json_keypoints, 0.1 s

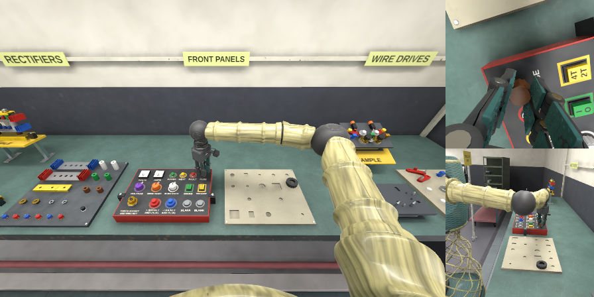R 749 -51 887, 0 0 -100, -71 70 0, 23. Base. Head -12 38. Camera 123 -18 1505, 77 -16 -61, -21 -98 0
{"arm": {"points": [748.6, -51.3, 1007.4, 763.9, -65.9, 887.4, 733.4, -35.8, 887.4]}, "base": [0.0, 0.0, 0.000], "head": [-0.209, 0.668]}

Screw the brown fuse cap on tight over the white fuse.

{"arm": {"points": [748.5, -51.3, 1000.2, 755.8, -57.9, 880.2, 741.5, -43.8, 880.3]}, "head": [-0.208, 0.668]}
